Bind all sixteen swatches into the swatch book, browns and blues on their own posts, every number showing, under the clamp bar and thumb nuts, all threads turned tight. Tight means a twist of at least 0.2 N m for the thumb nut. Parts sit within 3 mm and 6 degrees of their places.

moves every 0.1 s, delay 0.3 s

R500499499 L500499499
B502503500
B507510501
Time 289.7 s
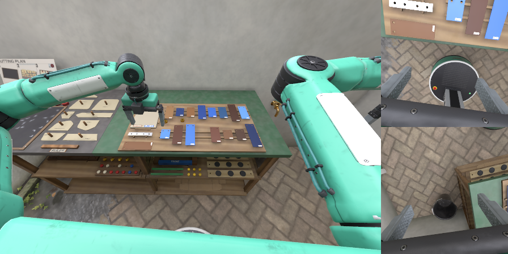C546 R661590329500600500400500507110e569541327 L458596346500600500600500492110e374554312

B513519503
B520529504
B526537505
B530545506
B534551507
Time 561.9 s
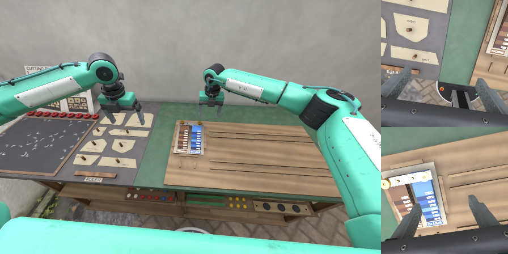C546 R525618383500600500600500493080e598561323 L439596347500600499600500492110e362556298

done
